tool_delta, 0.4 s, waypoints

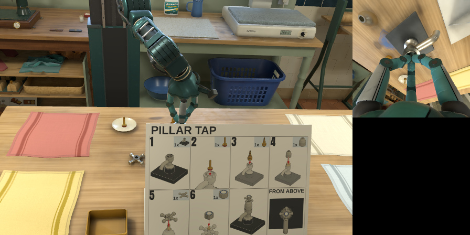R 53 562 840, 0 100 0, -86 0 -51, 3, tips 0 -10 152, 9 5 153, -8 4 153. Base. Camera 716, 4 55 83, 100 -7 0

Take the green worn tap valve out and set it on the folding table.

R498502476500500502497t500506496i493496496m508495496 B500500500
